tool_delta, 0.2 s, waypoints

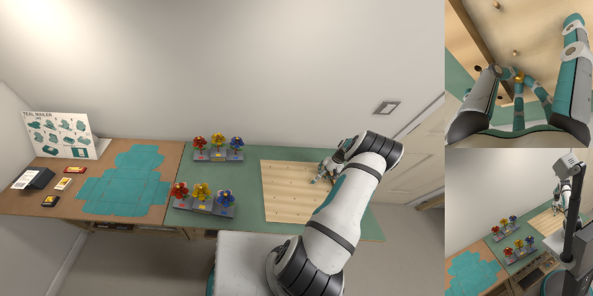R 612 868 524, 0 100 0, -23 0 97, 17, tips 0 -15 146, 99 -32 140, 10 13 147, -10 14 146, -101 -33 139. Base. Camera 895, 0 76 64, 100 0 0

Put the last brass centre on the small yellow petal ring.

R500500472500500501485t500504498i495501503m498496498r502496498l500500500 B500500500
